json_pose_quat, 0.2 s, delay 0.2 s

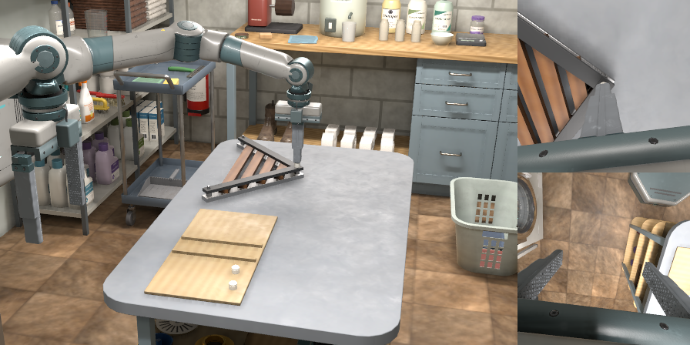R 477 -440 323, 0 0 -100, 0 100 0, 128. L 681 567 61, 1 1 -100, 100 3 1, 0. Base. Camera 1019 -1348 815, -21 90 -38, 97 23 1
{"right": {"position": [0.477, -0.440, 0.323], "rotation": [0.001, 0.000, -1.000, -0.001], "gripper": 0.128}, "left": {"position": [0.681, 0.567, 0.061], "rotation": [0.001, -0.698, -0.716, -0.005], "gripper": 0.000}, "base": [0.000, 0.000, 0.000]}

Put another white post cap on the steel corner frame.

{"right": {"position": [0.477, -0.438, 0.324], "rotation": [0.000, 0.000, -1.000, 0.000]}, "left": {"position": [0.680, 0.514, 0.094], "rotation": [0.001, -0.699, -0.715, 0.000], "gripper": 0.015}, "base": [0.000, 0.000, -0.001]}
